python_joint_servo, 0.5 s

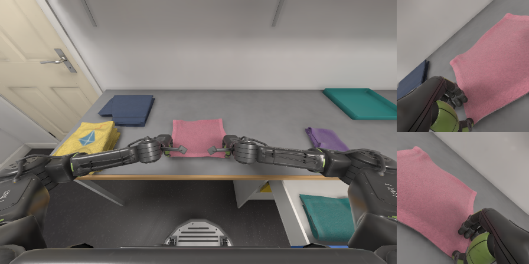R joints 62 45 -88 123 21 -79 85, 447 -130 819, 9 1 -100, 100 0 9, 31, tips 14 23 125, 21 69 125, 4 70 125, -12 71 122, -27 72 109. L joints 56 46 -82 123 20 -79 80, 450 138 819, 9 0 -100, -100 0 -9, 31, tips 15 -24 124, 21 -70 125, 4 -70 126, -13 -70 122, -28 -72 109. Torso joints 388. Base. Head 0 49. Camera 99 0 1354, 66 0 -75, 0 -100 0
right.servo_j([1.075, 0.788, -1.534, 2.151, 0.370, -1.376, 1.479])
right.gripper.move(0.031)
right.move_thumb(0.014, 0.023, 0.125)
right.move_index(0.021, 0.069, 0.125)
right.move_middle(0.004, 0.070, 0.125)
right.move_ring(-0.012, 0.071, 0.122)
right.move_little(-0.027, 0.072, 0.109)
left.servo_j([0.982, 0.800, -1.423, 2.144, 0.352, -1.387, 1.400])
left.gripper.move(0.031)
left.move_thumb(0.015, -0.024, 0.124)
left.move_index(0.021, -0.070, 0.125)
left.move_middle(0.004, -0.070, 0.126)
left.move_ring(-0.013, -0.070, 0.122)
left.move_little(-0.028, -0.072, 0.109)
torso.move(0.388)
base.move(0.000, 0.000, 0.000)
head.move(-0.001, 0.849)

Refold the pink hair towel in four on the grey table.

right.servo_j([1.078, 0.777, -1.529, 2.113, 0.380, -1.353, 1.462])
right.gripper.move(0.013)
right.move_thumb(0.015, 0.033, 0.124)
right.move_index(0.021, 0.059, 0.125)
right.move_middle(0.004, 0.060, 0.125)
right.move_ring(-0.012, 0.060, 0.122)
right.move_little(-0.027, 0.062, 0.109)
left.servo_j([0.999, 0.790, -1.430, 2.109, 0.366, -1.364, 1.392])
left.gripper.move(0.011)
left.move_thumb(0.015, -0.032, 0.124)
left.move_index(0.021, -0.060, 0.126)
left.move_middle(0.004, -0.058, 0.126)
left.move_ring(-0.013, -0.059, 0.121)
left.move_little(-0.028, -0.062, 0.109)
head.move(0.001, 0.849)
